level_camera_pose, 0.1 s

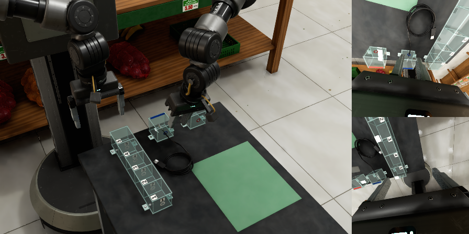R -197 722 779, 0 100 0, -90 0 -43, 110. L 12 798 838, -28 95 15, -86 -18 -48, 31. Camera 909, 1 68 73, 100 -1 0
R451680445500600500410500457110 L503699460472595515414482452031

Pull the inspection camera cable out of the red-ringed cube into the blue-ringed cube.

L503699459472595516414482452031
